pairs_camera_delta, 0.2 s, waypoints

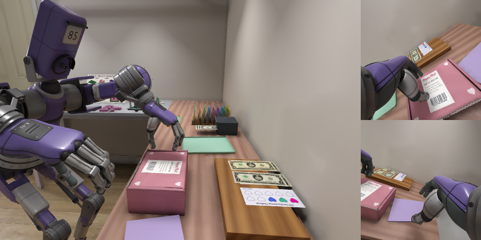R -164 104 347, 29 82 48, 95 -18 -27, 64, tips 15 8 125, 21 86 125, 4 87 126, -13 87 122. L -51 79 597, -3 96 27, -100 -5 7, 50, tips 15 -14 124, 21 -79 125, 4 -80 125, -12 -80 122. Base. Camera 1170, 0 -96 -29

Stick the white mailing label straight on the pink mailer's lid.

R: position x=+0 y=+1 z=+1 rotation rx=-0.4 ry=+0.0 rz=+0.4 grip=-1 thumb thumb_x=+0 thumb_y=+0 thumb_z=+0 index index_x=+0 index_y=+1 index_z=+0 middle middle_x=+0 middle_y=+0 middle_z=-1 ring ring_x=+0 ring_y=-1 ring_z=+0 | L: position x=-30 y=-58 z=+56 rotation rx=-3.3 ry=-0.2 rz=-2.8 grip=-1 thumb thumb_x=+0 thumb_y=+0 thumb_z=+0 index index_x=+0 index_y=+0 index_z=+0 middle middle_x=+0 middle_y=+1 middle_z=+0 ring ring_x=+0 ring_y=+0 ring_z=+0 | base forward=+0 left=+0 turn_left=+0.0
